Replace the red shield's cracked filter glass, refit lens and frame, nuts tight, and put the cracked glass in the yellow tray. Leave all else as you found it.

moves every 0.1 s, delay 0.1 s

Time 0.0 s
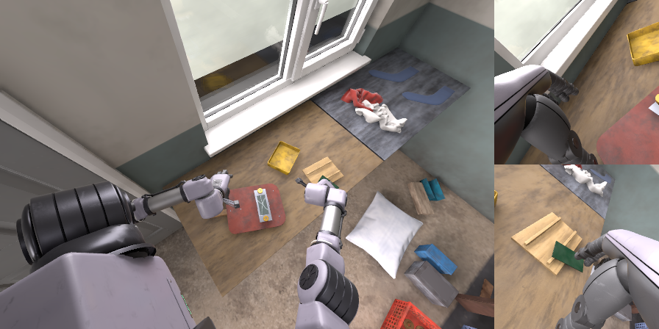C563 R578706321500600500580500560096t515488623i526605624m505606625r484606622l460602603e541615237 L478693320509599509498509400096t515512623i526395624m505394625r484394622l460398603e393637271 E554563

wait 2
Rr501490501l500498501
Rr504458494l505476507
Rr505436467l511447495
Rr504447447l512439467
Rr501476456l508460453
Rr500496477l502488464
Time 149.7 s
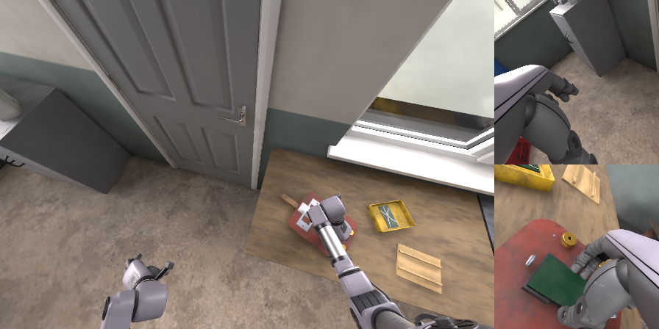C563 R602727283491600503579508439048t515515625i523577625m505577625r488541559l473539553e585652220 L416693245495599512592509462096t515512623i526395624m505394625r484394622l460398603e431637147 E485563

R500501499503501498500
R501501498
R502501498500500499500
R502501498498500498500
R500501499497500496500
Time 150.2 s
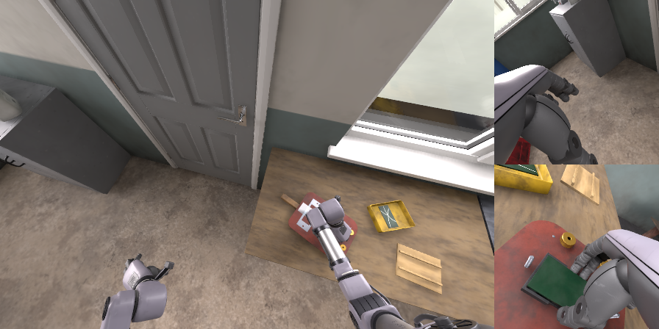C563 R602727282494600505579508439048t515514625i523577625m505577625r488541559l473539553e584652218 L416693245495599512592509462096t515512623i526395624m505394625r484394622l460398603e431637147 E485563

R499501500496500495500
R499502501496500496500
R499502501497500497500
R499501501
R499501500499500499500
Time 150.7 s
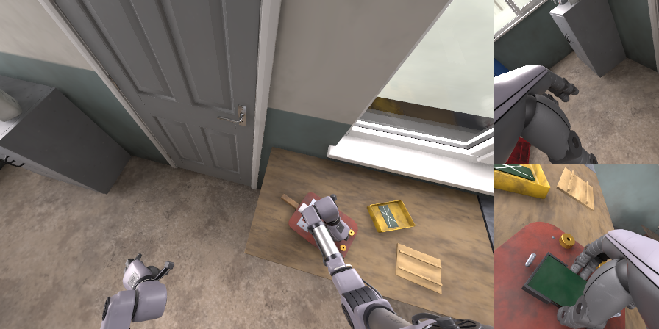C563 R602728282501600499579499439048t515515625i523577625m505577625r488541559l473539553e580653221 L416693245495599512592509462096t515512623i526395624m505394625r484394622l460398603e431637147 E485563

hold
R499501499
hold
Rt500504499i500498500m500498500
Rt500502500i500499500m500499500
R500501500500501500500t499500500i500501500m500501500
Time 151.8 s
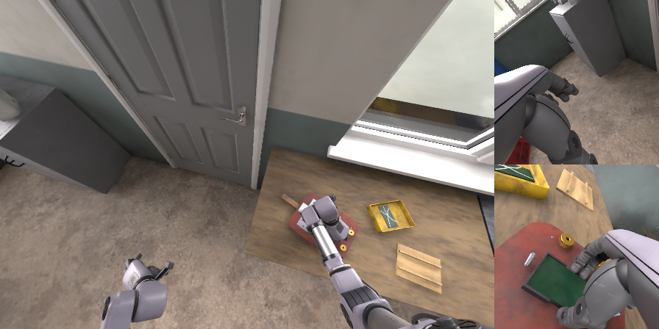C563 R602728282502600499579498439051t515513625i523579625m505579625r488541559l473539553e579653222 L416693245495599512592509462096t515512623i526395624m505394625r484394622l460398603e431637147 E485563

R500492500r500499504l500499504
R500484500t500496500m500504500r500499505l500499505
R497477502500499500500t500501500r500500505
R484477514500493500500l500500503
R468483527500486501500
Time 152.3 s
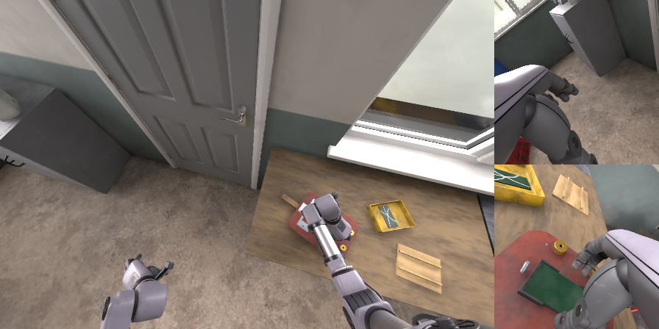C563 R601720283502600500579498439063t515507625i524585625m505585625r489540565l473538558e581652220 L416693245495599512592509462096t515512623i526395624m505394625r484394622l460398603e430637147 E485563

R458493535501484501500r500500501
R457500536501483500500
R465505529501486499500
R475508520501486500500
R488506510501471500500
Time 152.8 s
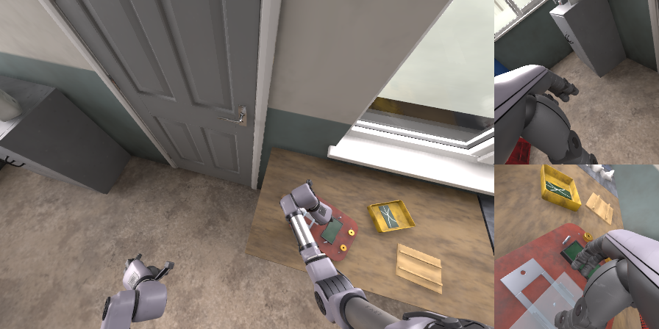C563 R581718299502600501593499463062t515508625i524585625m505585625r489540566l473538560e563654228 L416693245495599512592509462096t515512623i526395624m505394625r484394622l460398603e431637147 E485563

R496503503500454499500
R500501498500445499500
R500500498500444499500
R502499500500443499500
R501500499500446500500
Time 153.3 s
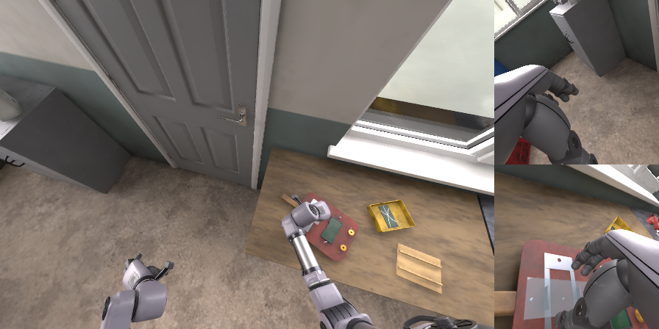C563 R579720301502600501589498546062t515508625i524585625m505585625r489540566l473538560e564654212 L416693245495599512592509462096t515512623i526395624m505394625r484394622l460398603e431637147 E485563

R501499499501465500500
hold
R499500500501498501500
hold
R501500499500500500500
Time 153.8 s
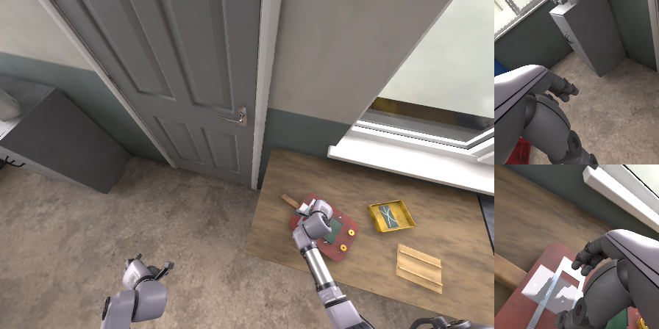C563 R579719301501600502562498578062t515508625i524585625m505585625r489540566l473538560e573652202 L416693245495599512592509462096t515512623i526395624m505394625r484394622l460398603e431637147 E485563

R501501500
R500507500
R499513499499501501500
R499514499
R499512500
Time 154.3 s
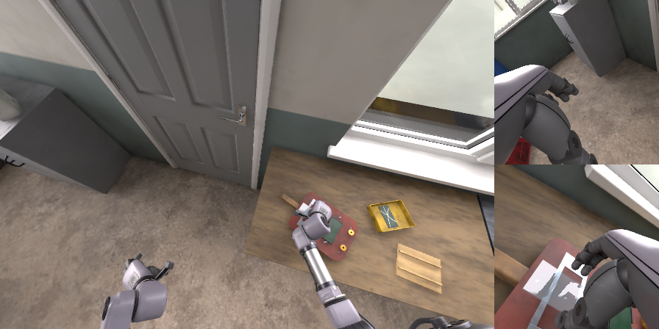C563 R579723301501600501563499578062t515508625i524585625m505585625r489540566l473538560e573652203 L416693245495599512592509462096t515512623i526395624m505394625r484394622l460398603e431637147 E485563

R500509500
R500505500
R500502501
hold
hold
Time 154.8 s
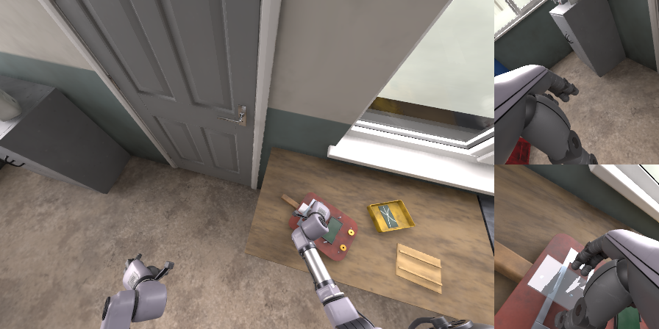C563 R579726301501600501563499578062t515508625i524585625m505585625r489540566l473538560e572652204 L416693245495599512592509462096t515512623i526395624m505394625r484394622l460398603e431637147 E485563

hold
Rt500503500i500496500m500496500
R500500500500500499500t500506500i499493500m500493500
Rt500509500m500490500
Rt500504500i500495500m500495500
Rt500504500i500495500m500496500
Rt500502500i500499500m500499500
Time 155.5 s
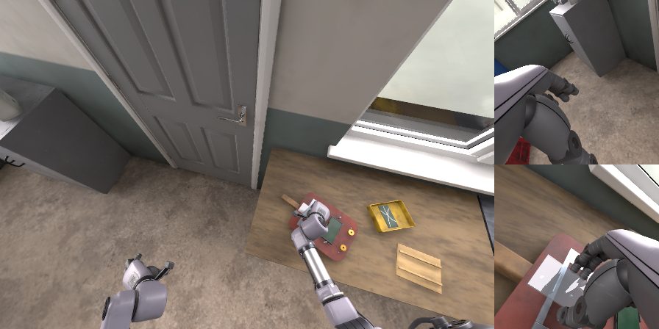C563 R579726301502600501563498578049t515514625i523578625m505578626r489540566l473538560e572652204 L416693245495599512592509462096t515512623i526395624m505394625r484394622l460398603e431637147 E485563

Rt500505499i500499500m500498499r500500497l500500498
Rt500506499
Rt500507499i500497500m500496499r500500497l500500497
Rr500500497
Rt500505500l500500498
Rr500501497l500500498
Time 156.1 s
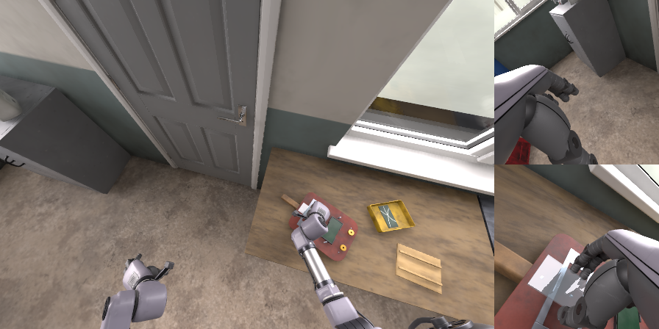C563 R579726301502600501563498578048t515515624i523577626m505577625r489540562l473538556e572652204 L416693245495599512592509462096t515512623i526395624m505394625r484394622l460398603e431637147 E485563

R500499500
R500497500
R500495500t500507499r500501499l500501499
R499493500
R499490500
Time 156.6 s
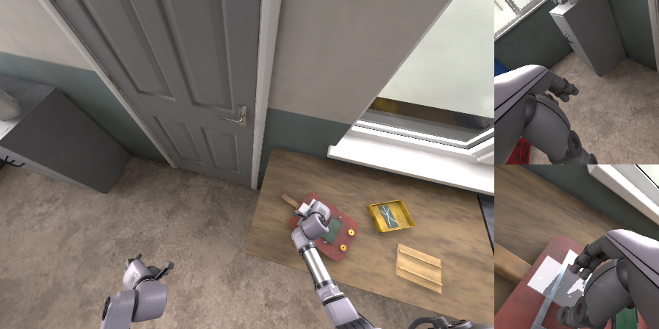C563 R579725301502600501563498578048t515514625i523577626m505577625r488542559l473538554e572652204 L416693245495599512592509462096t515512623i526395624m505394625r484394622l460398603e431637147 E485563

R500487500
R500488500
R500492500
R500496500
hold
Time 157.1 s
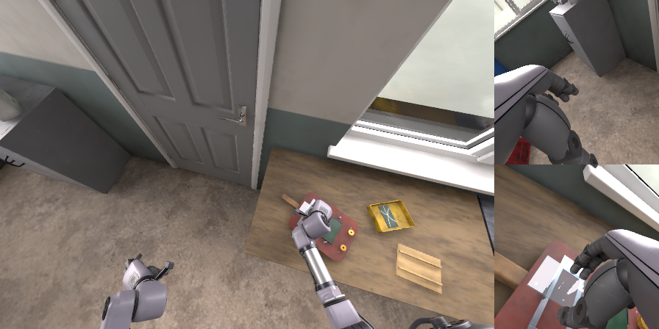C563 R579720301502600501563498578048t515515624i523577626m505577625r488542559l473539554e572652202 L416693245495599512592509462096t515512623i526395624m505394625r484394622l460398603e431637147 E485563

hold
Rt501506499l500500499
R501499499500499500500
R509496493500494501500
R518493485500489501500
R528493478500485501500
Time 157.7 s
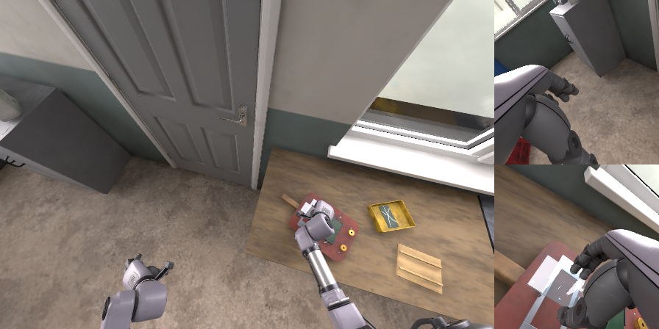C563 R581718299501600501558499581048t515514624i523577626m505577625r488542559l473539553e575651201 L416693245495599512592509462096t515512623i526395624m505394625r484394622l460398603e431637147 E485563

R532496474500483501500
R534501472500481501500
R533505473500481501500
R527508478500484501500
R520509484500486501500
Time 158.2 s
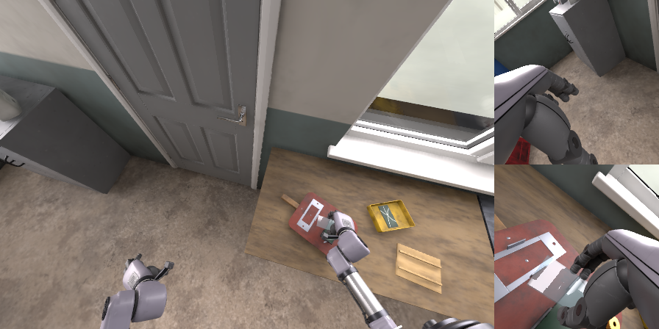C563 R598718286499600501530500596048t515514624i523577626m505577625r488542559l473539553e600640189 L416693245495599512592509462096t515512623i526395624m505394625r484394622l460398603e430637147 E485563

R510507491501477501500
R504502497501466500500
R502499500501461500500
R500499501501463500500
R500500501500464500500
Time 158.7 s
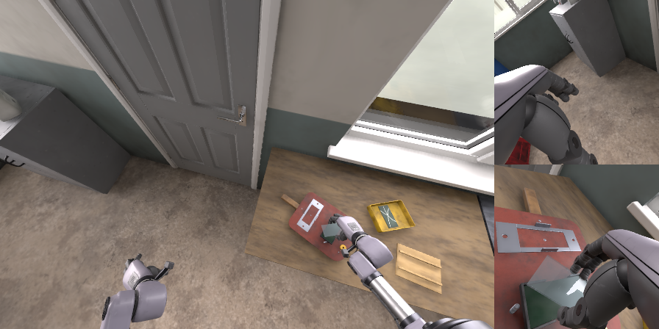C563 R602721282498600501477498597048t515514624i523577626m505577625r488542559l473539553e616630190 L416693245495599512592509462096t515512623i526395624m505394625r484394622l460398603e430637147 E485563

R500500501500464499500
R499499501500463499500
R499499501500464500500
R498499500500475501500
R498498501
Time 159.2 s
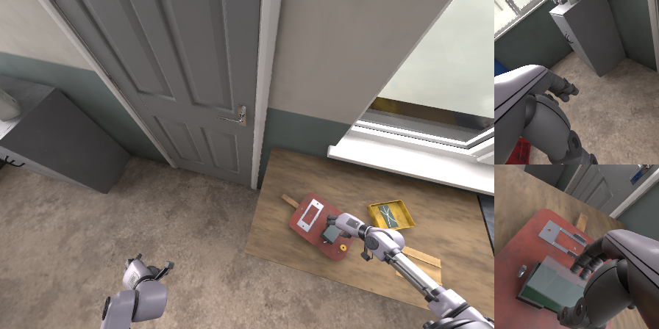C563 R602721283499600502424498565048t515514624i523577626m505577625r488542559l473539553e631621204 L416693245495599512592509462096t515512623i526395624m505394625r484394622l460398603e431637147 E485563

R498500499499497501500
R499500500
hold
hold
hold
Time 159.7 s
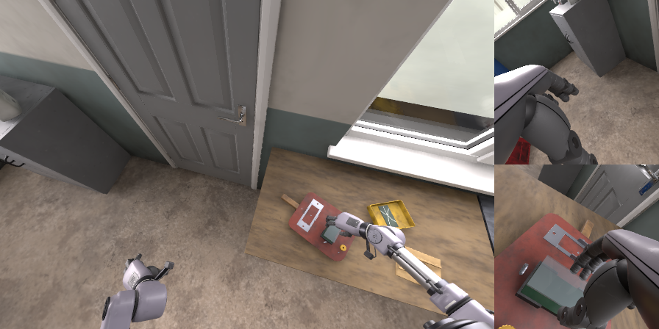C563 R601720283498600501421498561048t515514624i523577626m505577625r488542559l473539553e632620208 L416693245495599512592509462096t515512623i526395624m505394625r484394622l460398603e431637147 E485563

R499505500498500493500
R499509501497500488500
R498510501498500490500
R500508501
R501506500
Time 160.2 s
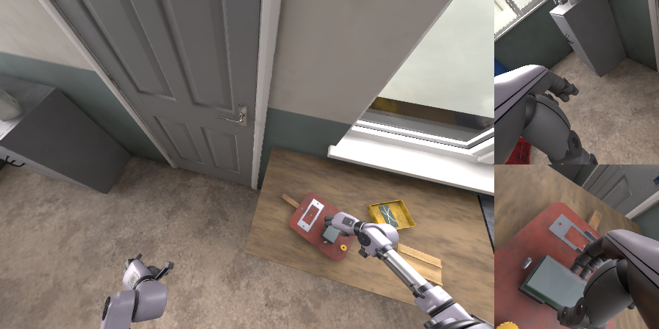C563 R602724283510599498421509561048t515514624i523577626m505577625r488542559l473539553e627626205 L416693245495599512592509462096t515512623i526395624m505394625r484394622l460398603e431637147 E485563

R500505500
R500504500
R500503500
R499502499
R498501497
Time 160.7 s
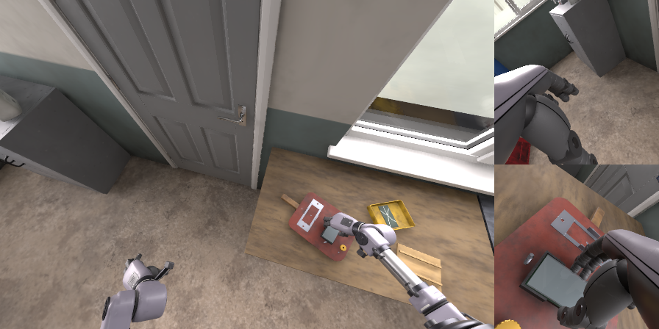C563 R602726283511599499421509561048t515514624i523577626m505577625r488542559l473539553e624629205 L416693245495599512592509462096t515512623i526395624m505394625r484394622l460398603e431637147 E485563

R499501498499500501500
R500502499497500503500
R500502500497500503500
R500502500497500502500
R499501501
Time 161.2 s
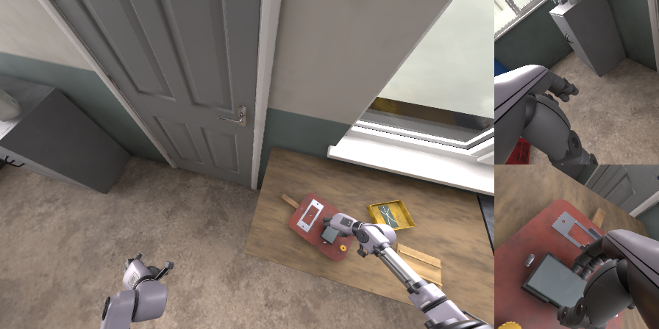C563 R601727282507600495421509561048t515515624i523577626m505577625r488542559l473539553e624629206 L416693245495599512592509462096t515512623i526395624m505394625r484394622l460398603e431637147 E485563

R498500502
R498501501501500502500
R500501501503500504500
R501501500504500505500
R501501500504500504500
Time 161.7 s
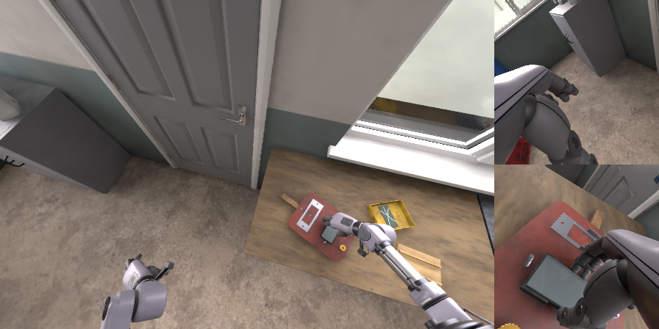C563 R601727283503600497421504561048t516514624i523577626m505576625r488542559l473539553e625629207 L416693245495599512592509462096t515512623i526395624m505394625r484394622l460398603e431637147 E485563

R501501500503500503500
R501501499502500503500
hold
hold
hold
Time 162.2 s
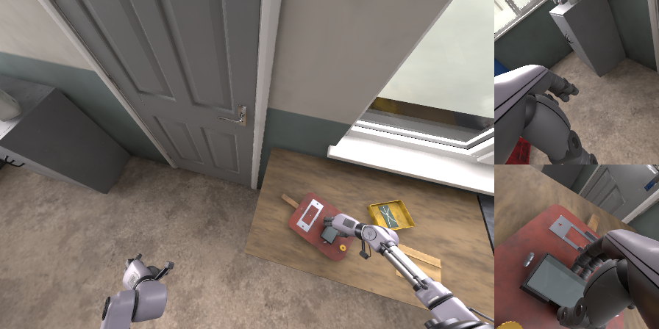C563 R601727283498600501421498561047t516514624i523577626m505576625r488542559l473539553e626627208 L416693245495599512592509462096t515512623i526395624m505394625r484394622l460398603e430637147 E485563

hold
R500500500500501500500t500504500m500498499
Rt500501500i500499500m500499500
Rt500499500i500501500m500501500
hold
Rt500499500i500501500m500501500
R500499500t500499500i500502500m500501500
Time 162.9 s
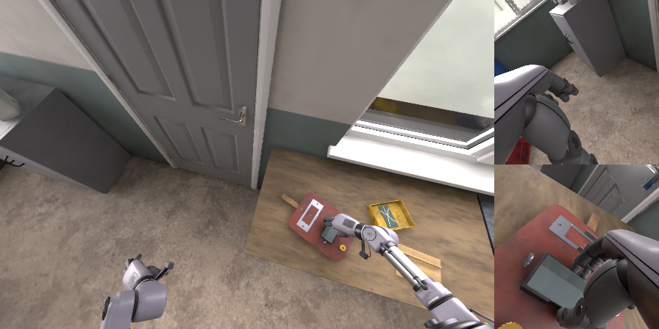C563 R601727283498600501421498562050t515513624i523578626m505577625r488542559l473539553e626627208 L416693245495599512592509462096t515512623i526395624m505394625r484394622l460398603e431637147 E485563

R500496500t500497500i500503500m500503500
R501492500t500494500i501508500m500507500r500499502l500500502
R501485500t500491500i501510500m500510500r500499504l500499504
R498479502t500494500m500509500r500499505l500499505
R484481513r500499505l500499504
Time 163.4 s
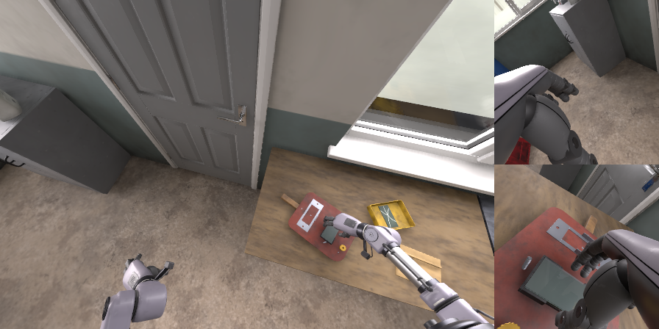C563 R601724283498600501421498562063t515507624i524585626m505584625r488541561l473538555e629624208 L416693245495599512592509462096t515512623i526395624m505394625r484394622l460398603e431637147 E485563

R468486525499501499500m500502500
R459494532
R459500533r500500501l500500501
R467507527
R476509519500500499500
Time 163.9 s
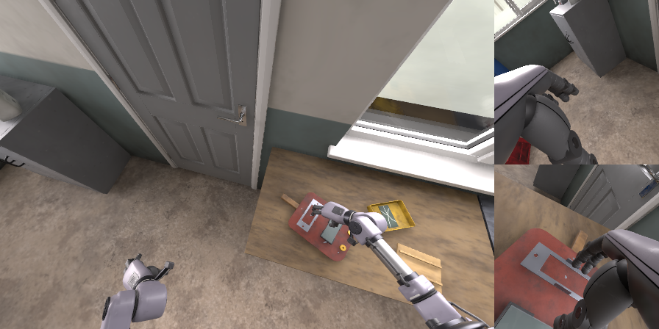C563 R586718295499600500422500562070t515504624i524589626m505589625r489540566l473537559e619634210 L416693245495599512592509462096t515512623i526395624m505394625r484394622l460398603e431637147 E485563

R487506510
hold
R500501500500500500500
hold
R500501500
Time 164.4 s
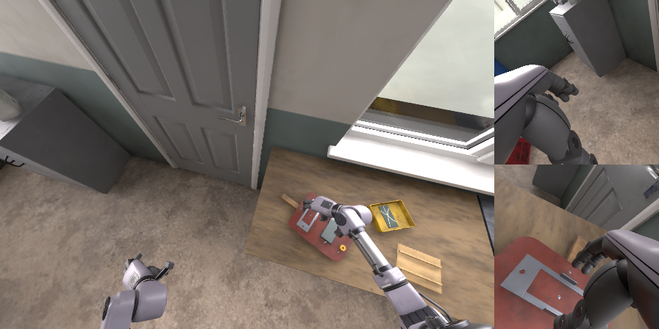C563 R580721300500600500422501562070t515504624i524589626m505589625r489540566l473537560e610641213 L416693245495599512592509462096t515512623i526395624m505394625r484394622l460398603e431637147 E485563

R500506500
R501512500
R500514500
R500513500
R500509500
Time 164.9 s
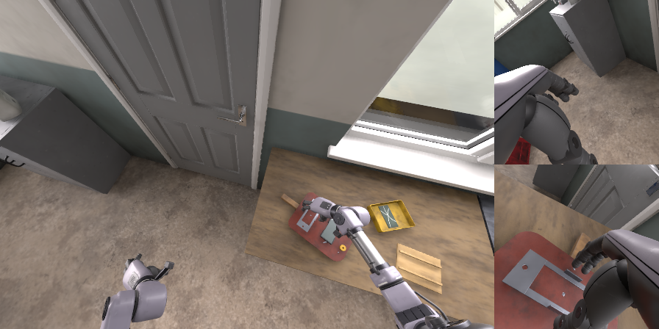C563 R580725300500600500422500562070t515504624i524589626m505589625r489540566l473537560e607643214 L416693245495599512592509462096t515512623i526395624m505394625r484394622l460398603e431637147 E485563

R500505500
R500502499
R500501499
hold
hold
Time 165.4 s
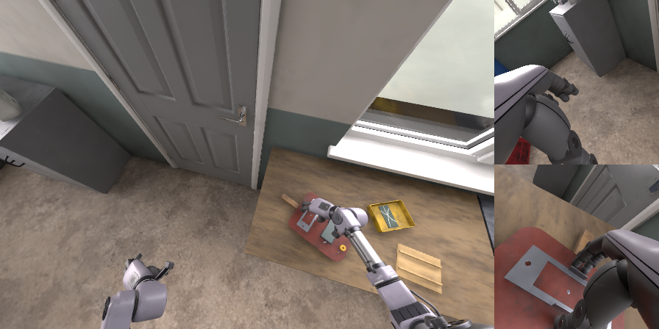C563 R580728299500600500422500562070t515504624i524589626m505589625r489540566l473537560e606644214 L416693245495599512592509462096t515512623i526395624m505394625r484394622l460398603e431637147 E485563

Rt500504501m500498500
Rt500507501i500496500m500495500
Rt500510500i499493500m500491500
Rt500510500i499490500m500490500
Rt500503500i499491500m500499500
Ri500501500m500499500
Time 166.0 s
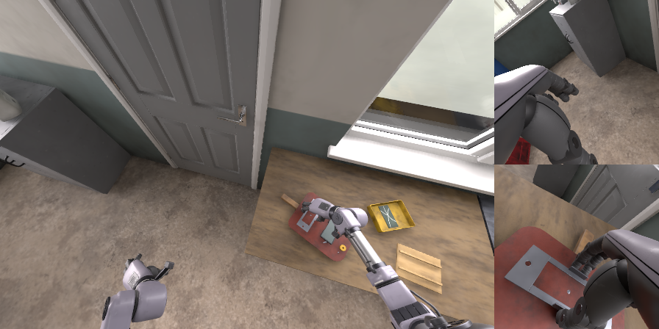C563 R580728299500600500422500562057t515511625i524583626m505583626r489540566l473537560e606644214 L416693245495599512592509462096t515512623i526395624m505394625r484394622l460398603e431637147 E485563

Rt500509499i500499499m500496499r500500498l500500499
Rt501517498i500496499m500493498r500500497l500500497
Rt501518497i499493499m500491498
R500497501t501518497i499491499m500489498r500500497
R500492501t501517498i499490500r500500497l500500498
R500484500l500500498
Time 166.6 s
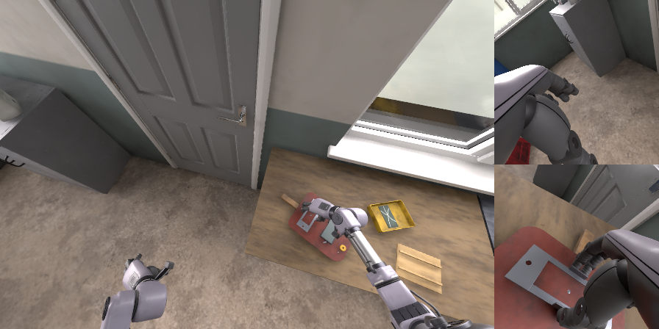C563 R580727300500600500422500562055t515513624i524583625m505583625r489540563l473537557e606643214 L416693245495599512592509462096t515512623i526395624m505394625r484394622l460398603e431637147 E485563

R503479497t501518498r500500497l500500498
R516479487i499492499l500500498
R531483475
R540491467r500501498l500501498
R539499468
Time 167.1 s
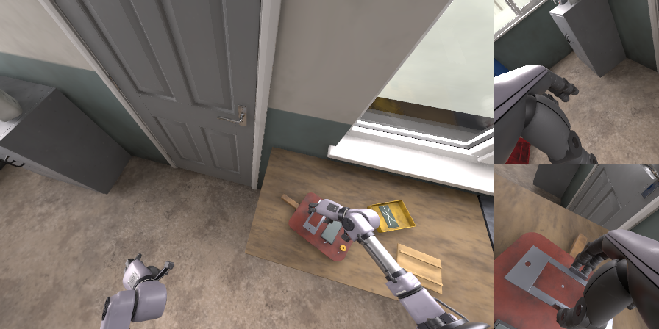C563 R586718294501600500422501562055t515512624i524582625m505582625r489540559l473537554e619634209 L416693245495599512592509462096t515512623i526395624m505394625r484394622l460398603e430637147 E485563

R533505474
R525508480r500501498l500501499
R513506489
hold
Rr500501500l500501499
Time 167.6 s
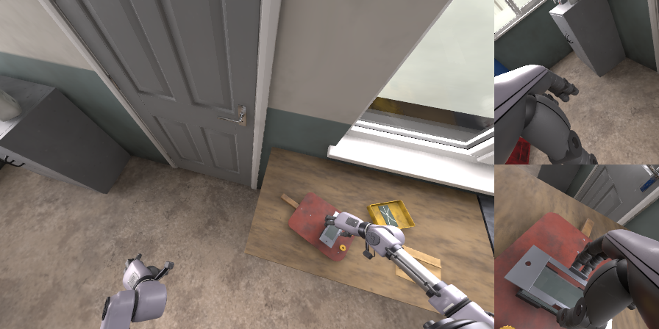C563 R601720282500600500422500562055t515512624i524582625m505582625r488542556l473539552e632621207 L416693245495599512592509462096t515512623i526395624m505394625r484394622l460398603e430637147 E485563

hold
hold
hold
R500501500500499500500
R500502500
R500503501
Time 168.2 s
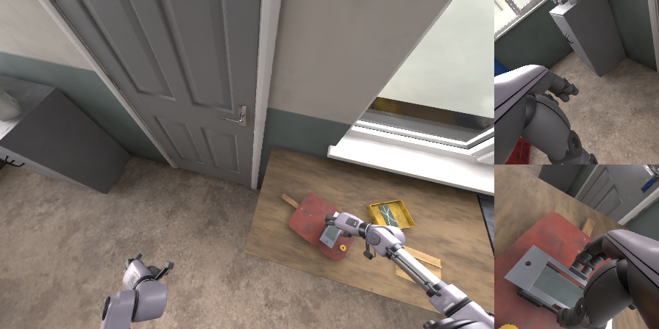C563 R601720282500600500421500562055t515512624i524582625m505582625r488543556l472540551e632621207 L416693245495599512592509462096t515512623i526395624m505394625r484394622l460398603e431637147 E485563

R500504501
R500504500
hold
hold
R500500500
hold
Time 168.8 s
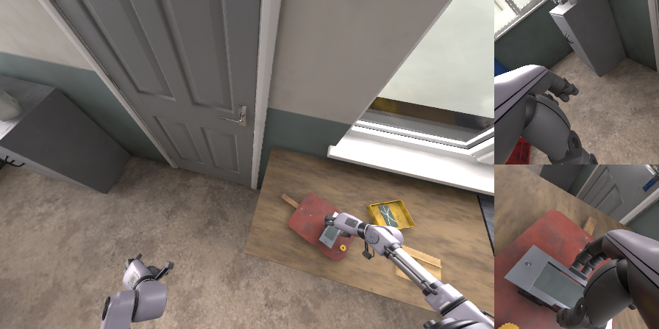C563 R601722282500600500421500562055t515512624i524582625m505582625r488543556l472540551e630622207 L416693245495599512592509462096t515512623i526395624m505394625r484394622l460398603e431637147 E485563

hold
R500503500
R500506500
R500507500
R500505501
hold
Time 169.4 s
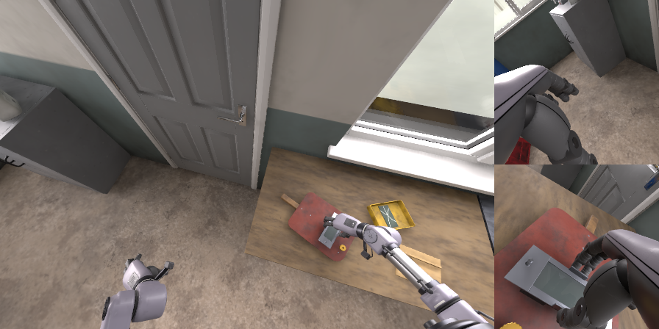C563 R601724282500600500421500562055t515512624i524582625m505582625r488543556l472540551e629624207 L416693245495599512592509462096t515512623i526395624m505394625r484394622l460398603e431637147 E485563

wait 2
R500500500500501500500t501509499i500496500m500495499
Rt500501500i500499500m500499500
Rt500499500i500501500m500501500
hold
Rt500499500i500501500m500501500
R500499500i500502500m500501500
R500496500t500495500i500505500m500505500
